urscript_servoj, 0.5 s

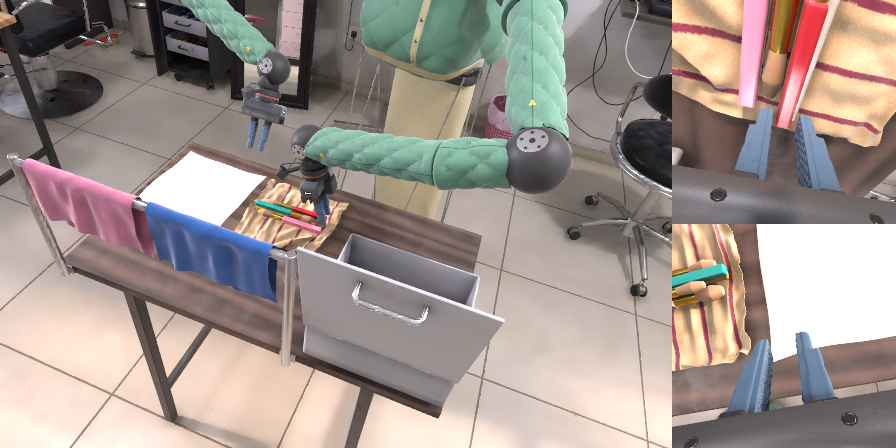R joints 71 59 -113 137 19 -65 82, 530 -195 864, 51 15 -85, 28 -96 0, 21. L joints 73 31 -109 113 68 -86 15, 561 73 799, -7 25 -97, -96 -28 0, 20. Torso joints 780. Camera 1330 587 1653, -62 -38 -69, -60 80 10
servoj([1.2380, 1.0365, -1.9689, 2.3982, 0.3370, -1.1257, 1.4347]) # right
rq_move(206) # right
servoj([1.2792, 0.5411, -1.9060, 1.9798, 1.1888, -1.4954, 0.2609]) # left
rq_move(209) # left
set_torso([0.780])

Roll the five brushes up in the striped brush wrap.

servoj([1.2352, 1.0307, -1.9668, 2.3983, 0.3368, -1.1301, 1.4383]) # right
rq_move(181) # right
servoj([1.2969, 0.5524, -1.8924, 2.0044, 1.2087, -1.5151, 0.2633]) # left
rq_move(181) # left
